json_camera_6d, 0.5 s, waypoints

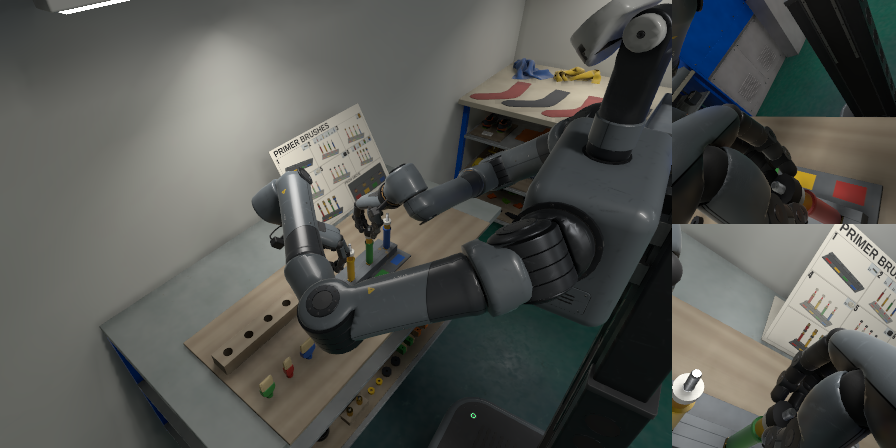R 85 17 1118, 5 78 62, -60 -48 64, 22, tips 17 28 123, 25 66 124, 6 68 124, -13 41 56. L -18 102 1028, 6 78 63, -99 11 -4, 23, tips 17 -27 124, 25 -67 125, 6 -66 124, -13 -42 57. Camera 875, -6 -78 -63
{"right": {"position": [0.085, 0.017, 1.118], "rotation": [-0.795, 0.407, -0.449, -0.605, -0.476, 0.639], "gripper": 0.022, "thumb": [0.017, 0.028, 0.123], "index": [0.025, 0.066, 0.124], "middle": [0.006, 0.068, 0.124], "ring": [-0.013, 0.041, 0.056]}, "left": {"position": [-0.018, 0.102, 1.028], "rotation": [0.101, 0.621, -0.777, -0.993, 0.114, -0.038], "gripper": 0.023, "thumb": [0.017, -0.027, 0.124], "index": [0.025, -0.067, 0.125], "middle": [0.006, -0.066, 0.124], "ring": [-0.013, -0.042, 0.057]}}

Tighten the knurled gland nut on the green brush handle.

{"right": {"position": [0.086, 0.016, 1.117], "rotation": [-0.798, 0.410, -0.441, -0.600, -0.481, 0.639], "gripper": 0.032, "thumb": [0.017, 0.023, 0.123], "index": [0.025, 0.071, 0.124], "middle": [0.006, 0.072, 0.124], "ring": [-0.013, 0.041, 0.063]}, "left": {"position": [-0.017, 0.101, 1.028], "rotation": [0.098, 0.619, -0.779, -0.993, 0.110, -0.038], "gripper": 0.033, "thumb": [0.017, -0.022, 0.124], "index": [0.025, -0.072, 0.125], "middle": [0.006, -0.071, 0.124], "ring": [-0.013, -0.040, 0.064]}}
